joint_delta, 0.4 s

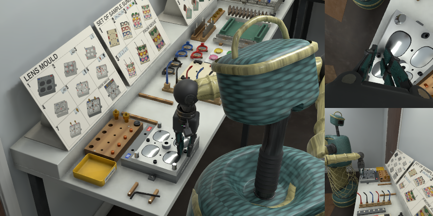R joints 99 49 80 124 -88 -84 -63, 616 -145 75, 0 0 -100, 69 73 0, 20. Torso joints 584. Base. Camera -404 477 1115, 72 -37 -59, -47 -88 -1

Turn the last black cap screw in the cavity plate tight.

R506500500500505498026500 T494 B500500500
